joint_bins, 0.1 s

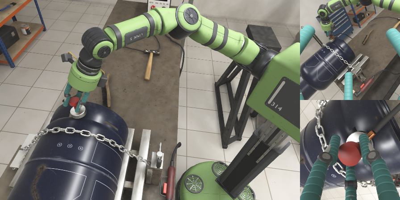R joints -56 145 36 48 -58 63 51, 667 -439 1243, 41 -15 -90, -72 -65 -22, 32. L joints 68 44 -7 122 -59 68 5, 336 83 1503, 9 -99 -7, -99 -9 8, 102. Torso joints 861. Camera 776 39 1765, -45 -50 -74, -78 62 6

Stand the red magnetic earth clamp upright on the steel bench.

129 130 129 122 130 133 124 0 128 128 128 128 128 128 128 255 128
